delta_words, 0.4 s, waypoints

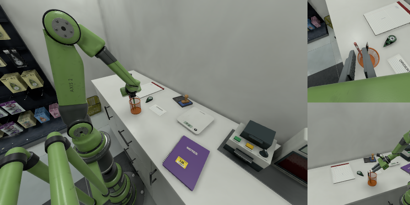R -165 362 599, -29 65 70, 89 -9 45, 19. Camera 1402, 0 59 81, 100 0 0

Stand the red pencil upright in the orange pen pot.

R right 14 up 89 near 31 tipaway 0 open 40
